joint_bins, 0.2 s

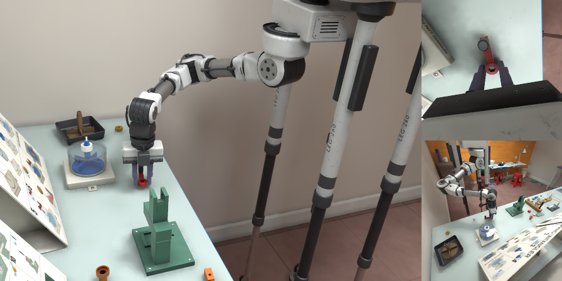R joints 69 73 -100 123 70 -91 153, 626 -30 25, 0 0 -100, -99 14 0, 28. Torso joints 645. Base. Camera 870 985 743, -36 -80 -48, -93 36 8

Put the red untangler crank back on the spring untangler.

126 135 143 128 142 120 116 1 128 128 128 128
